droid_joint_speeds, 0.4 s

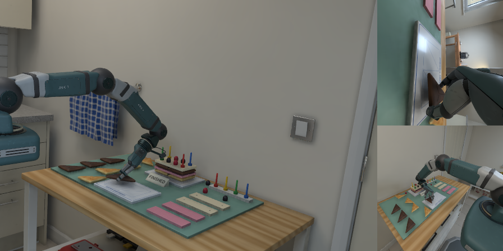R joints 3 76 55 99 129, 531 -11 50, -35 49 -80, -82 -57 1, 35, tips 15 12 125, 15 81 126, 6 44 71. Torso joints 721. Base. Camera -445 -1171 572, 75 64 -19, 66 -74 10

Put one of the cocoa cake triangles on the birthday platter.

[0.00, 0.07, -0.06, -0.01, 0.00, 0.65, 0.000, 0.000, 0.000, 0.000, 0.000, 0.000, 0.000, 0.000, 0.000, 0.000, 0.000, 0.000, 0.000]
